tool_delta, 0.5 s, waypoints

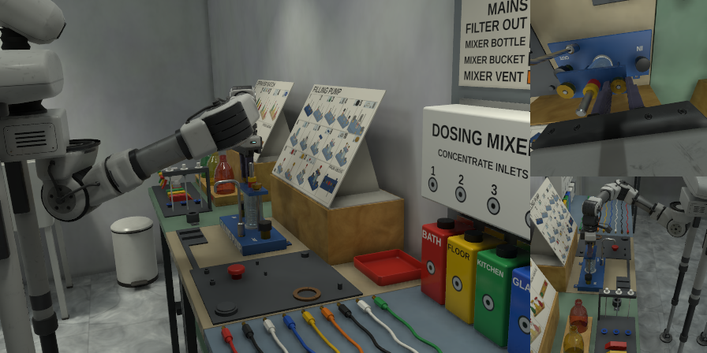R -66 327 1408, 0 100 0, -41 0 91, 25. Base. Camera 485, -1 23 97, 100 5 0

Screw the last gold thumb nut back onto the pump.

R501499500500500635475 B500500500
